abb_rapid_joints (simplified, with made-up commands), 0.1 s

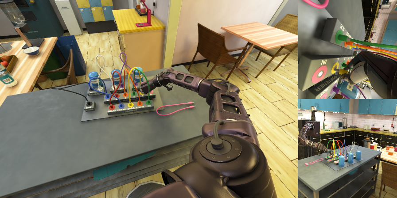R joints 46 63 -59 74 -51 44 35, 566 -320 73, 79 7 -61, -18 97 -13, 2, tips 12 29 104, 13 49 106, 6 38 53, -9 36 47, -18 35 43. Torso joints 725. Base. Head -36 49. Camera 114 -49 583, 54 -38 -75, -58 -81 0
MoveAbsJ [46.4,62.9,-59.0,73.7,-51.2,44.1,35.4], v10, fine, tool0;
g_MoveTo 2.0;
Set_thumb [12.0,28.9,104.0];
Set_index [13.2,49.0,105.6];
Set_middle [5.6,37.9,52.7];
Set_ring [-8.9,35.8,47.4];
Set_little [-18.5,35.0,42.8];
Set_torso [724.6];
Set_base [0.0,0.0,0.0];
Set_head [-35.6,48.8];

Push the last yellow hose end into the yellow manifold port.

MoveAbsJ [46.6,62.4,-59.5,73.1,-51.7,44.0,36.3], v30, fine, tool0;
g_MoveTo 0.0;
Set_thumb [15.3,54.8,92.2];
Set_index [18.7,21.6,91.1];
Set_middle [5.5,38.0,52.7];
Set_ring [-8.6,35.7,47.2];
Set_little [-18.2,35.0,42.8];
